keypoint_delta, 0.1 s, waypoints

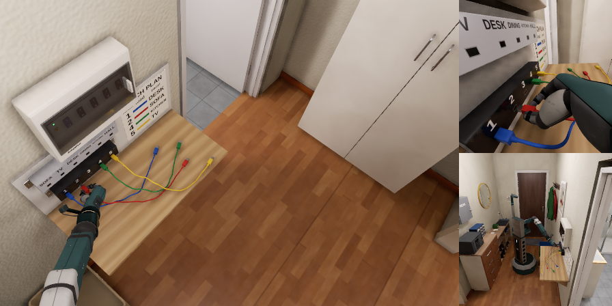R -402 1258 506, -60 64 49, 63 -2 78, 4, tips 17 32 124, 16 58 125, 7 45 62. Base. Camera 1373, 9 87 48, 99 -11 0

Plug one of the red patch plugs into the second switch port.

R499500501503500504498500497t501513496i502486495m500500500 B500500500
